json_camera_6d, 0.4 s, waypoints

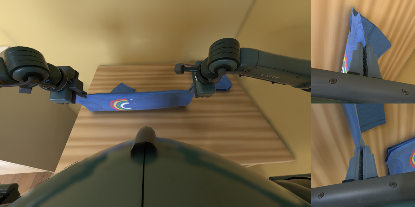R 147 -53 469, -3 26 97, -5 -97 25, 3. L -286 -34 460, -3 24 97, -5 -97 24, 4. Base. Head -4 52. Camera 1266, 0 -62 -79
{"right": {"position": [0.147, -0.053, 0.469], "rotation": [-0.998, 0.044, -0.044, -0.054, -0.966, 0.253], "gripper": 0.003}, "left": {"position": [-0.286, -0.034, 0.460], "rotation": [-0.998, 0.042, -0.041, -0.051, -0.970, 0.236], "gripper": 0.004}, "base": [0.000, 0.000, 0.000], "head": [-0.069, 0.907]}

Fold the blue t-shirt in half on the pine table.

{"right": {"position": [0.150, -0.005, 0.472], "rotation": [-0.998, 0.039, -0.049, -0.053, -0.943, 0.328], "gripper": 0.001}, "left": {"position": [-0.284, 0.014, 0.464], "rotation": [-0.998, 0.044, -0.036, -0.053, -0.949, 0.310], "gripper": 0.002}, "base": [0.000, 0.000, 0.000], "head": [-0.070, 0.907]}
